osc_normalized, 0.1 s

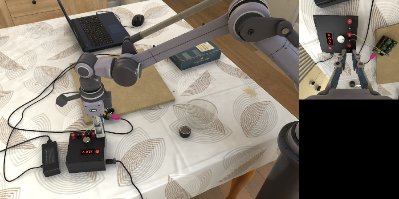R 577 110 84, -1 0 -100, 44 -90 -1, 16. Camera 242 555 715, 26 -68 -69, -93 -36 -1

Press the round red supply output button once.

[-0.003, 0.006, 0.058, 0.012, -0.070, -0.014, 0.70]
